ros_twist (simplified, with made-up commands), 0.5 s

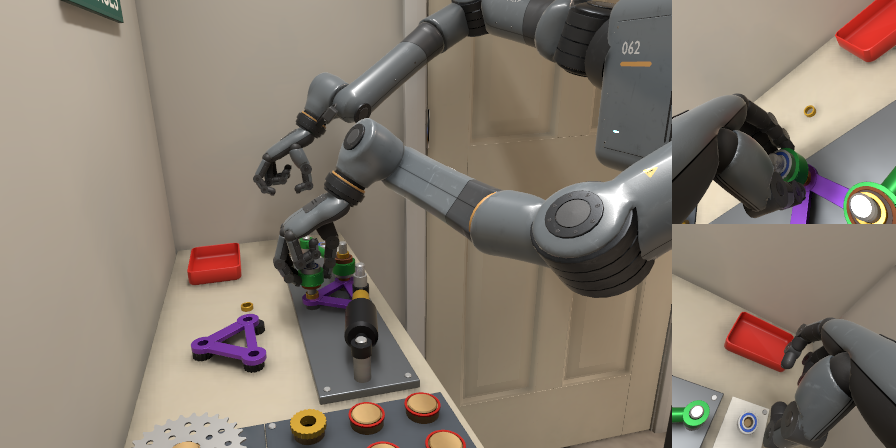R 603 -411 140, 1 13 -99, 100 -8 -1, 22, tips 17 19 108, 26 73 109, 6 44 75, -13 40 66. L 576 -156 73, 0 0 -100, -99 -10 0, 32, tips 17 -19 123, 25 -67 124, 6 -68 124, -13 -41 58. Base. Camera 602 583 395, -10 -95 -31, -99 12 -5

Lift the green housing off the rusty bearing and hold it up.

right_twist: {linear: {x: 0.000, y: 0.000, z: 0.000}, angular: {x: 0.00, y: 0.00, z: 0.00}}
right_gripper: {position: 0.022}
right_thumb: {thumb_x: 0.000, thumb_y: 0.000, thumb_z: 0.000}
right_index: {index_x: 0.000, index_y: 0.000, index_z: 0.000}
right_middle: {middle_x: 0.000, middle_y: 0.000, middle_z: 0.000}
right_ring: {ring_x: 0.000, ring_y: 0.000, ring_z: 0.000}
left_twist: {linear: {x: -0.006, y: -0.001, z: 0.057}, angular: {x: 0.13, y: -0.28, z: 0.00}}
left_gripper: {position: 0.017}
left_thumb: {thumb_x: 0.002, thumb_y: -0.018, thumb_z: -0.013}
left_index: {index_x: 0.000, index_y: 0.011, index_z: -0.005}
left_middle: {middle_x: 0.000, middle_y: 0.009, middle_z: -0.005}
left_ring: {ring_x: 0.000, ring_y: -0.002, ring_z: -0.001}
cmd_vel: {linear: {x: 0.000, y: 0.000}, angular: {z: 0.000}}
